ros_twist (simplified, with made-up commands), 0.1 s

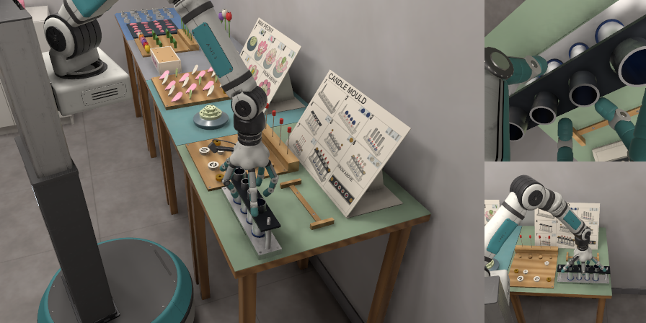R 324 -479 99, -2 -5 -100, 98 -18 -1, 68, tips 0 -42 147, 111 -36 131, 25 34 147, -25 35 147, -112 -37 130. Camera -177 -1219 799, 45 69 -56, 84 -54 0

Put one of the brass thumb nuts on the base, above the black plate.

twist: {linear: {x: -0.001, y: -0.002, z: 0.091}, angular: {x: 0.00, y: 0.00, z: 0.00}}
gripper: {position: 0.068}
thumb: {thumb_x: 0.000, thumb_y: 0.000, thumb_z: 0.000}
index: {index_x: 0.000, index_y: 0.000, index_z: 0.000}
middle: {middle_x: 0.000, middle_y: 0.000, middle_z: 0.000}
ring: {ring_x: 0.000, ring_y: 0.000, ring_z: 0.000}
little: {little_x: 0.000, little_y: 0.000, little_z: 0.000}
